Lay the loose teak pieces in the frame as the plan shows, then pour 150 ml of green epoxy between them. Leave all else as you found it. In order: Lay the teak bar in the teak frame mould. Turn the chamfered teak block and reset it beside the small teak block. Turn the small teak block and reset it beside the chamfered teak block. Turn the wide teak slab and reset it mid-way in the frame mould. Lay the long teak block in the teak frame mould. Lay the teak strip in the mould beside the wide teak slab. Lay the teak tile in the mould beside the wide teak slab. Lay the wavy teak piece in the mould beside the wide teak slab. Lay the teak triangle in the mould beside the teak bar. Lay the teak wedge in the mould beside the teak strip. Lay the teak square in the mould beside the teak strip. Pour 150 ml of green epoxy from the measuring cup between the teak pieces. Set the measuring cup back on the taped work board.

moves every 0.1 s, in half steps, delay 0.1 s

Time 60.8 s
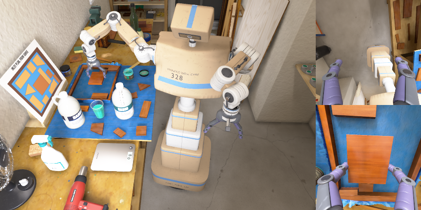C546 R387739558500600500400500505093t500444646i500554647e432649580 L567688390500600500403500524126t500575646i500426647e590626442

R501544503
R502538501
R504526501
R504516501
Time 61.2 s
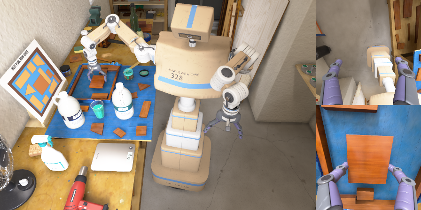C546 R387748558500600500400500505093t500444646i500554647e430653580 L567688390500600500403500524126t500575646i500426647e590626442

R504510501
R502504501
hold
hold
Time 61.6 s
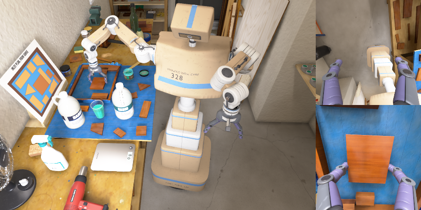C546 R387751558500600500400500505093t500444646i500554647e429655580 L567688390500600500403500524126t500575646i500426647e590626442

hold
Rt500509500i500487500
Rt500499500i500500501
Rt500498500i500502500
Rt500496500i500504500
R504498501t500496500i500504500
Ri500503500
